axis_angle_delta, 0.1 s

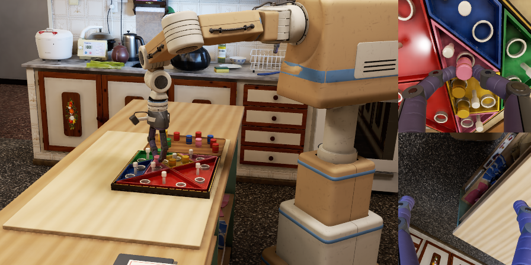R 400 -89 1172, 0 0 -100, 0 100 0, 126, tips 0 -74 146, 0 74 147. L 173 565 907, 0 0 -100, 100 6 0, 17, tips 0 16 146, 0 -17 146. Base. Camera -1087 1094 1430, 84 -45 -31, -46 -89 3

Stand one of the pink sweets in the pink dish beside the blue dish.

right rotation: 0.30 0.94 0.14 0.1
left position: 0.1 0.0 -0.1; rotation: -0.08 -1.00 0.02 0.3; gripper: 0.2; thumb: 0.0 -0.8 -0.4; index: 0.0 1.3 -0.5
base: 0.0 0.0 0.0
